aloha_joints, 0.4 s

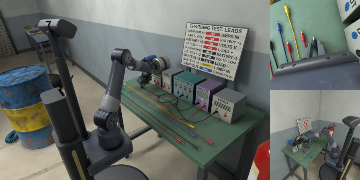R joints -21 40 77 34 57 -87, 522 294 19, 0 50 -87, 100 2 1, 19. Torso joints 398. Base. Camera -215 -815 723, 45 75 -48, 82 -56 -10
[-0.374, 0.695, 1.344, 0.596, 0.986, -1.522, 0.17, 0.398, 0.000, 0.000, 0.000]

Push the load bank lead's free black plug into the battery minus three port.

[-0.375, 0.703, 1.349, 0.600, 0.973, -1.534, 0.00, 0.397, 0.000, 0.000, 0.000]
